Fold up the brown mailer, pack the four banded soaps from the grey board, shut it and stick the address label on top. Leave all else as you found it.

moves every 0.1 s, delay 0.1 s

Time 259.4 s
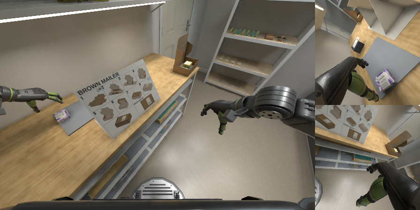C548 R559596313502600493466507594091t515494624i524600626m506599625r490540566l479540559e632559255 L351608344481596520428500430092t515506625i524400626m506400626r490460566l478461559e369550252 E500548

hold
hold
hold
L501515499t500499500m500501500
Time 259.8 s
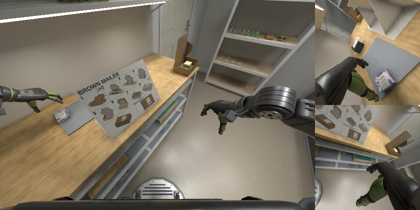C548 R559596313502600493466507594091t515494624i524600626m506599625r490540566l479540559e632559255 L352608344481596520428500430092t515506625i524400626m506400626r490460566l478461559e369550252 E500548

L502531499500499500500t500492502i500503501m500504500r500500498l501500499
L501537498t500498500i500501500m500501500r500500499l501500500
L501533498t500491501i500504500m500504500r500500498l500500499
L501529498t500485501i499507501m500507500r500500497l500500497
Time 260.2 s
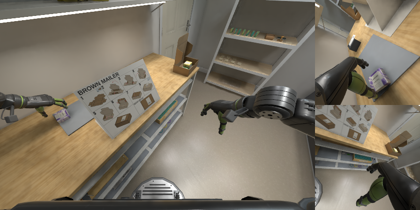C548 R559596313502600493466507594091t515494624i524600626m506599625r490540566l479540559e632559255 L352620344481596520429500430085t515502626i524402626m506402626r490460565l479461559e370552254 E500548

L501524498t500502500i500499500m500501500r500500501l500500501
L501521499t500497500i500502500m500504500r500500501l501500500
L501519499t500507499i500497499m500499500r500500502l500500502
L501511499t500496500i500502500m500503500r500500499l500500499
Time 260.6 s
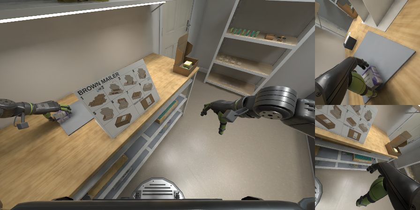C548 R559596313502600493466507594091t515494624i524600626m506599625r490540566l479540559e632559255 L352631344481596520429500430075t515496626i524406626m506407626r490460565l479461559e371556257 E500548

Lt500489500i500505501m500505500r500500497l500500497
L501498499t500506498i500499499m500496499r500500501l500500501
Lm500494500
Lr500500502l500500502
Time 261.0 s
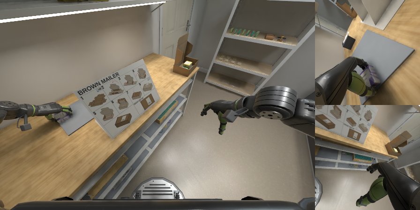C548 R559596313502600493466507594091t515494624i524600626m506599625r490540566l479540559e632559255 L352633344481596520429500430074t515495626i524407626m506407625r490460564l479461558e371557258 E500548

Lr500500501
Lt500488500i500512500m500512500
Li500513500m500512500
Lt500488500i500512500m500512500
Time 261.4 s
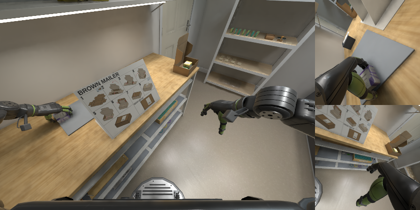C548 R559596313502600493466507594091t515494624i524600626m506599625r490540566l479540559e632559255 L352633344481596520429500430071t515496625i524411625m506410626r490460566l478461559e371557258 E500548

Lt500489500i500511500m500512500
Lt500498500i500502500m500501499
Lt501490500i500503500m500502499r500500498l501500498
Lt501481498i499506499m500505498r500500497
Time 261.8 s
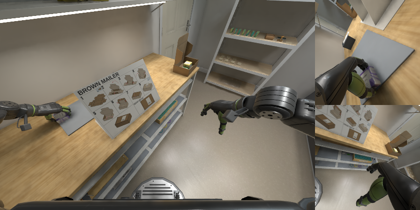C548 R559596313502600493466507594091t515494624i524600626m506599625r490540566l479540559e632559255 L352633344481596520429500430059t515491625i524417625m506417625r490460566l478461559e371557258 E500548

Lt501480498i499508500m500508499r500500497l501499497
Lt501479497i499512499m500511498r500500497
Li499513499r500500497l500500498
L501496499r500500497l500500498
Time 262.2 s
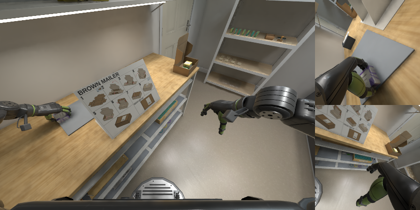C548 R559596313502600493466507594091t515494624i524600626m506599625r490540566l479540559e632559255 L352633344481596520429500430057t515489625i524417625m506417625r490460562l479460556e371557258 E500548

L501493499r500500497l500500498
L501483499e498491496
L501470499i499512499r500499497l500499498
L501470499
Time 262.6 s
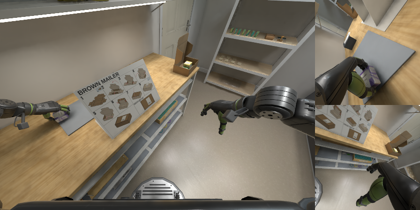C548 R559596313502600493466507594091t515494624i524600626m506599625r490540566l479540559e633559255 L352629344481596520429500430057t515489624i524417625m506417625r490460559l479460554e371555257 E500548

L501484498
Lr500499499l500499498
hold
L501498500
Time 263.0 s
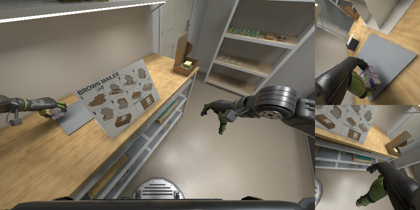C548 R559596313502600493466507594091t515494624i524600626m506599625r490540566l479540559e632559255 L352623344481596520429500430057t515489624i524417625m506417625r490459557l478459551e370553255 E500548

Lr499499499
hold
L501497499
L501497499
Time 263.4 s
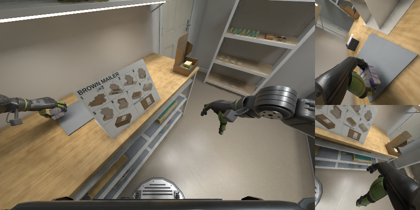C548 R559596313502600493466507594091t515494624i524600626m506599625r490540566l479540559e633559255 L352623344481596520429500430057t515489624i524417625m506417625r490458556l478458551e370553255 E500548

L501497499
hold
hold
L504478496499498499500
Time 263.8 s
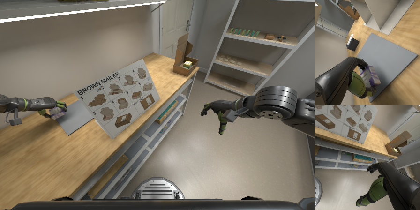C548 R559596313502600493466507594091t515494624i524600626m506599625r490540566l479540559e633559255 L352623344481596520429500430057t515489624i524417625m506417625r490458556l478458551e370553255 E500548

L509460493499496499500
L515454488498493498500
L520460483497490496500
L525465479497487495500
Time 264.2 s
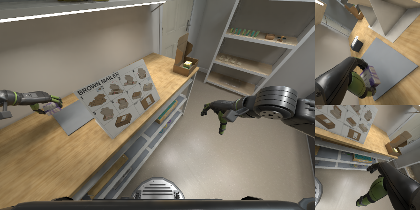C548 R559596313502600493466507594091t515494624i524600626m506599625r490540566l479540559e633559255 L356608340482597516434500425057t515489624i524417625m506417625r490458556l478458551e368551247 E500548

L530469476496485494500
L532470474496484493500
L533470473496484492500
L533469473496483492500
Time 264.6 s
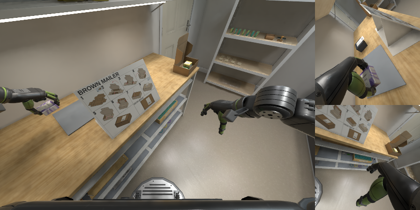C548 R559596313502600493466507594091t515494624i524600626m506599625r490540566l479540559e632559255 L369596330488599508453501412057t515489624i524417625m506417625r490458556l478458551e367552234 E500548

L533468474497483492500
L533467475497484492500
L533467475497484491500e502507489
L533466477498483491500e501507493
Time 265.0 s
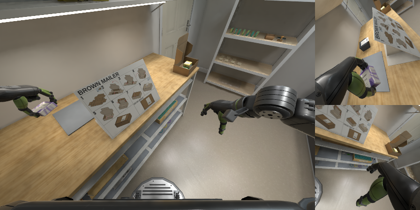C548 R559596313502600493466507594091t515494624i524600626m506599625r490540566l479540559e632559255 L383582319498600501475501403057t515489624i524417625m506417625r490458556l478458551e368555225 E500548

L534466478499483492500
L535466479499484492500
L536465481499484492500
L537465482499484492500
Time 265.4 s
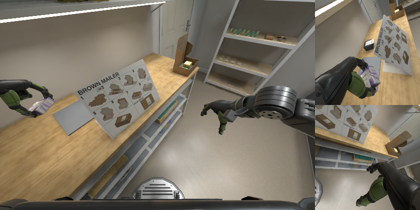C548 R559596313502600493466507594091t515494624i524600626m506599625r490540566l479540559e632559255 L398568310509600502501502400057t515489624i524417625m506417625r490458556l478458551e368557223 E500548

L534467484499485492500
L522479490500491495500
hold
L501498499499500499500
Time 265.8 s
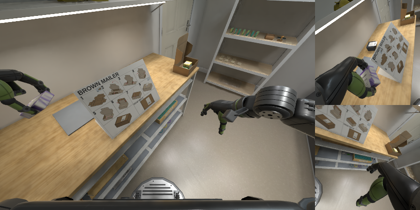C548 R559596313502600493466507594091t515494624i524600626m506599625r490540566l479540559e632559255 L409558305516599504518501402057t515489624i524417625m506417625r490458556l478458551e367553228 E500548

hold
L500499500
hold
hold
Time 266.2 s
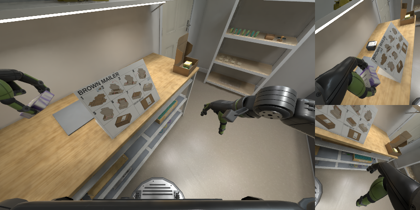C548 R559596313502600493466507594091t515494624i524600626m506599625r490540566l479540559e632559255 L409558305517598503518500402057t515489624i524417625m506417625r490458556l478458551e367553229 E500548

L501499500
L501500500
hold
hold
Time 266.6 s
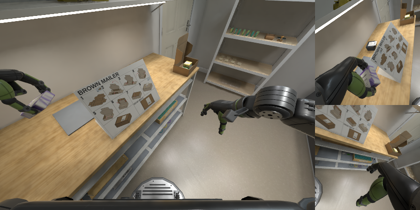C548 R559596313502600493466507594091t515494624i524600626m506599625r490540566l479540559e632559255 L409558305517598503518500402057t515489624i524417625m506417625r490458556l478458551e367553229 E500548

hold
B501499501
B502496502
B503492504
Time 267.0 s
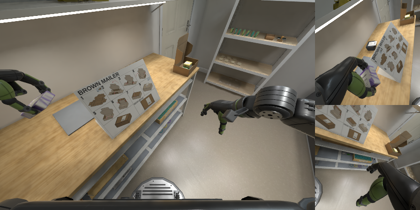C548 R559596313502600493466507594091t515494624i524600626m506599625r490540566l479540559e632559255 L409558305517598503518500402057t515489624i524417625m506417625r490458556l478458551e367553229 E500548

B505488506
B507484509
B508480511
B510476513
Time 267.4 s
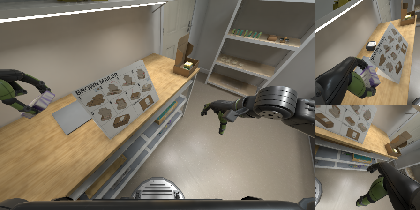C548 R559596313502600493466507594091t515494624i524600626m506599625r490540566l479540559e632559254 L409558305517598503518500402057t515489624i524417625m506417625r490458556l478458551e367553229 E500548

B512473515
B514469518
L501499501 B515466520
B516462522
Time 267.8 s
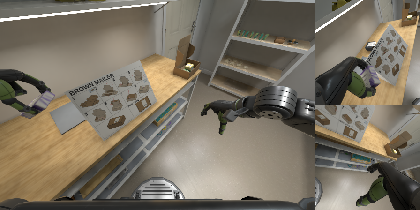C548 R559596313502600493466507594091t515494624i524600626m506599625r490540566l479540559e631559253 L409558305517598503518500402057t515489624i524417625m506417625r490458556l478458551e366553229 E500548

B518459523
B520455525
B521452527
B522449528
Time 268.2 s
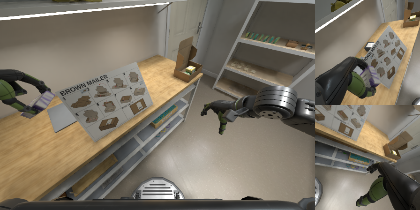C548 R559595313502600493466507594091t515494624i524600626m506599625r490540566l479540559e630559253 L409558305517598503518500402057t515489624i524417625m506417625r490458556l478458551e365553230 E500548

B524447530
B525445531
B526442533
B527440534
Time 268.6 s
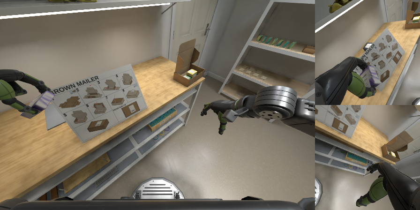C548 R559596313502600493466507594091t515494624i524600626m506599625r490540566l479540559e630559253 L409558305517598503518500402057t515489624i524417625m506417625r490458556l478458551e364553229 E500548

B528438535
B529437536
B530435537
B531433538
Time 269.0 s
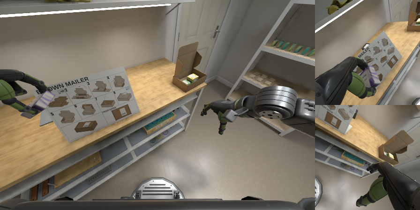C548 R559596313502600493466507594091t515494624i524600626m506599625r490540566l479540559e629559252 L409558305517598503518500402057t515489624i524417625m506417625r490458556l478458551e364553230 E500548

B531432538
B531432539
B531432539
Lt502479497m499510499r500499500 B531431539
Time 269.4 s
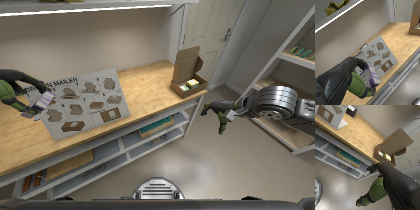C548 R559596313502600493466507594091t515494624i524600626m506599625r490540566l479540559e629559252 L409558305517598503518500402057t515489624i524417625m506417625r490458556l478458551e363553230 E500548

B532430539
B532430539
B532431539
B531432539
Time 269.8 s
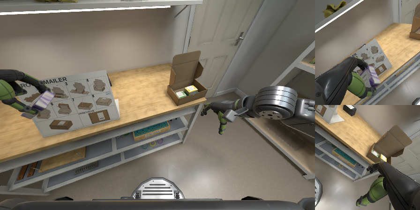C548 R559596313502600493466507594091t515494624i524600626m506599625r490540566l479540559e629559252 L409558305517598503518500402057t516489624i523417625m505417626r490457556l478458551e363553230 E500548

B531432539
B530433538
B530435537
B529436536
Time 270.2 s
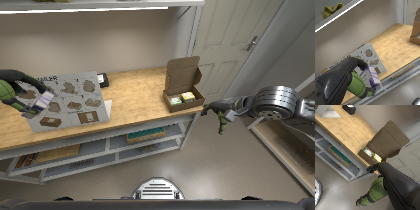C548 R559596313502600493466507594091t515494624i524600626m506599625r490540566l479540559e629559252 L409558305517598503518500402057t516489624i523417625m505417626r490457556l478458551e363553229 E500548

B529437535
B528439534
B526442533
B525444532
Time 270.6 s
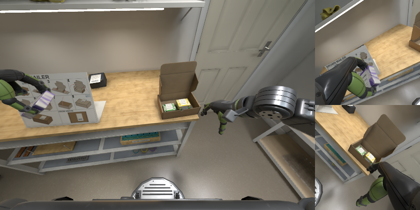C548 R559596313502600493466507594091t515494624i524600626m506599625r490540566l479540559e629559252 L409558305517598503518500402057t516489624i523417625m505417626r490457556l478458551e363553229 E500548

B524446531
B523449529
B522452527
B520455526
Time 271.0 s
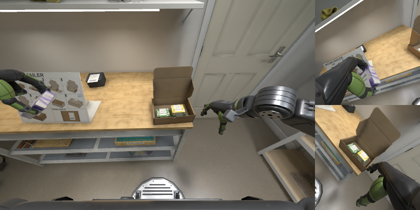C548 R559596313502600493466507594091t515494624i524600626m506599625r490540566l479540559e629559253 L409558305517598503518500402057t516489624i523417625m505417626r490457556l478458551e364553229 E500548

B518457524
Lt500479497m501510498 B517461522
B516464520
B514468518
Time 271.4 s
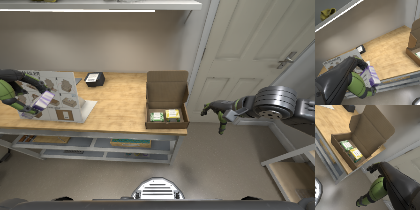C548 R559596313502600493466507594091t515494624i524600626m506599625r490540566l479540559e630559253 L409558305517599503518500402057t515489624i524417625m506417626r490457556l478458551e365553229 E500548

B512471516
B511476514
B509479512
B507483509
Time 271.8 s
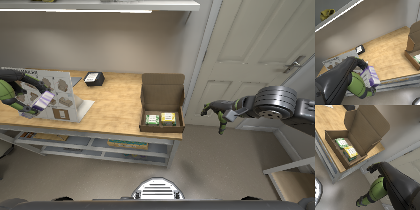C548 R559596313502600493466507594091t515494624i524600626m506599625r490540566l479540559e631559254 L409558305517599503518500402057t515489624i524418625m506417626r490457556l478458551e365553229 E500548

B505487507
B504491505
hold
hold
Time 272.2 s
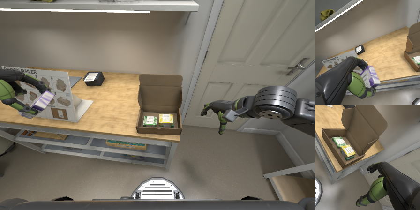C548 R559596313502600493466507594091t515494624i524600626m506599625r490540566l479540559e631559255 L409558305517599503518500402057t515489624i524418625m506417626r490457556l478458551e366553229 E500548

hold
hold
hold
hold
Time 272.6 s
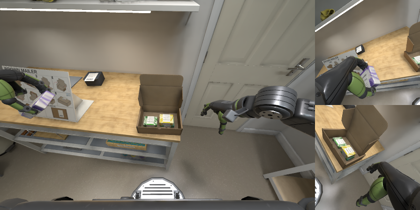C548 R559596313502600493466507594091t515494624i524600626m506599625r490540566l479540559e633559255 L409558305517598503518500402057t515489624i524418625m506417626r490457556l478458551e367553229 E500548

L519512504500501503500
L534524509499503506500
L534525514499503506500t502479497m499510498
L526519517500502504500
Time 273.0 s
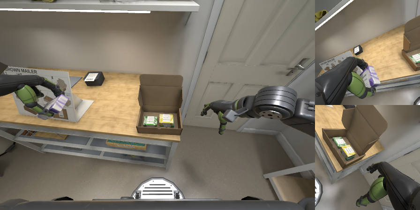C548 R559596313502600493466507594091t515494624i524600626m506599625r490540566l479540559e632559255 L418565308512599502515500401057t515489624i524418625m506417626r490457556l478458551e367551233 E500548

L522515519500501503500
L522516519500502504500
L529521521500502505500
L537528522499503506500
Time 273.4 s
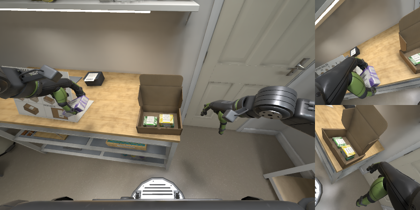C548 R559596313502600493466507594091t515494624i524600626m506599625r490540566l479540559e632559255 L427573316506600501513500401057t515489624i524418625m506417626r490457556l478458551e368546245 E500548

L542530520499503507500e519487557
L543530514499503507500
L543528506500503507500
L544526500500503507500
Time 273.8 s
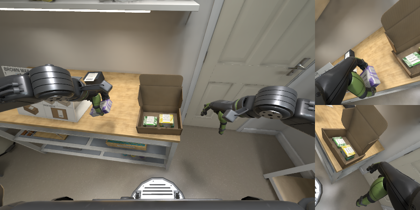C548 R559596313502600493466507594091t515494624i524600626m506599625r490540566l479540559e632559255 L444586324495600499509499400057t515489624i524418625m506417626r490457556l478458551e375541268 E500548

L546522493500504507500
L548521489500504507500e548498552
L549520487500504507500e555499549
L549519488500504507500e560502544
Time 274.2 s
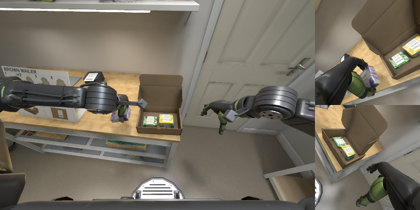C548 R559596313502600493466507594091t515494624i524600626m506599625r490540566l479540559e632559255 L464596321484599500503500400057t515489624i524418625m506417626r490457556l478458551e393540292 E500548

L547518498500503506500e559506536
L545517509500503505500e556508527
L540517519500503504500e546510519
L534519525500503503500e539510512
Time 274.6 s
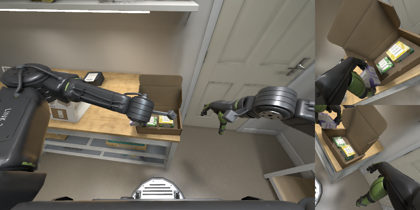C548 R559596313502600493466507594091t515494624i524600626m506599625r490540566l479540559e632559255 L483605323475597500498500400057t515489624i524418625m506417626r490457556l478458551e417543307 E500548

Re500500500 L524522528500502502500
L515525528500501501500
L506526524
L500531517
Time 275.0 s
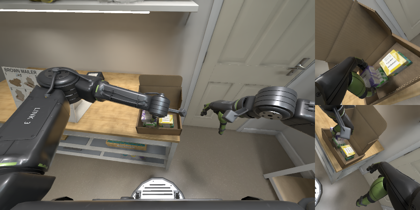C548 R559596313502600493466507594091t515494624i524600626m506599625r490540566l479540559e631559255 L493615335472596500497499400057t515489624i524418625m506417626r490457556l478458551e430548312 E500548

L498527509
L499523503
L499513500
hold
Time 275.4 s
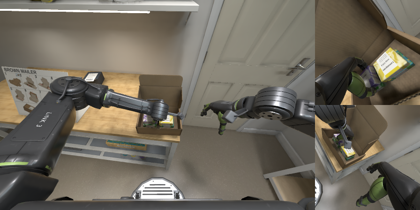C548 R559596313502600493466507594091t515494624i524600626m506599625r490540566l479540559e632559254 L493627338472596500496499400057t515489624i524418625m506417626r490457556l478458551e432555312 E500548

hold
hold
hold
hold
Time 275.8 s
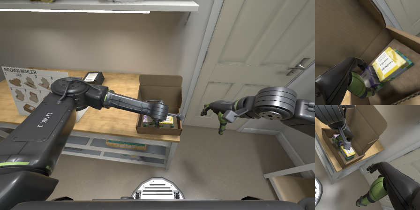C548 R559596313502600493466507594091t515494624i524600626m506599625r490540566l479540559e632559254 L493627339472596501496500400057t515489624i524418625m506417626r490457556l478458551e432556312 E500548

L497498498
hold
hold
L498498499
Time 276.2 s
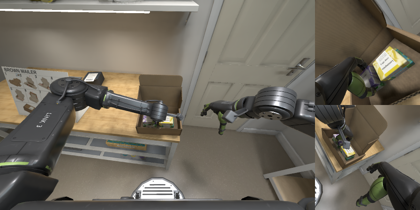C548 R559596313502600493466507594091t515494624i524600626m506599625r490540566l479540559e632559254 L492627338472596501496500400057t515489624i524418625m506417626r490457556l478458551e431556312 E500548

hold
hold
L499500499
L499502499
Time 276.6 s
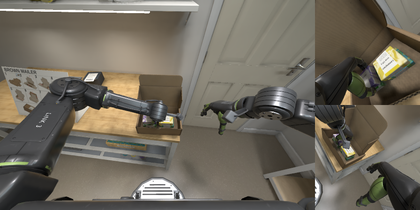C548 R559596313502600493466507594091t515494624i524600626m506599625r490540566l479540559e632559254 L492627338472596501496500400057t515489624i524418625m506417626r490457556l478458551e431556312 E500548

L499504499
L500504499
L500504499
L499504499
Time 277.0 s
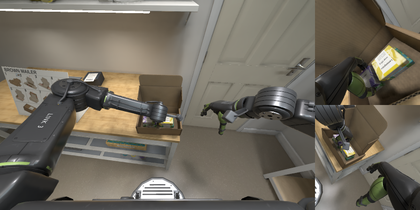C548 R559596313502600493466507594091t515494624i524600626m506599625r490540566l479540559e632559254 L492629339472596501496500400057t515489624i523418625m506418625r490457556l478458551e432557312 E500548

L499498499
hold
L499499499
Lt500478497i500511499
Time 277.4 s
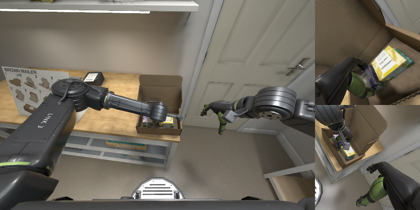C548 R559596313502600493466507594091t515494624i524600626m506599625r490540566l479540559e632559254 L492628339472596501496500400057t515490624i523418625m506418625r490457556l478458551e432557312 E500548

hold
hold
Lt500488499i499506499m500505499
Lt500499500i500501500m500501500
